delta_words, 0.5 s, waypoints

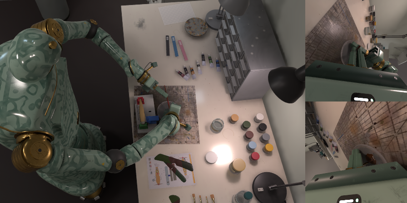R 156 1337 611, 23 67 70, -21 74 -64, 0. L 99 1286 659, 78 44 -45, 15 -82 -55, 4. Base. Camera 1354, 3 90 44, 100 -3 0

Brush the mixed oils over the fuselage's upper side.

R left 1 down 8 tipnear 1 L left 13 down 1 away 2 tipaway 0 close 4
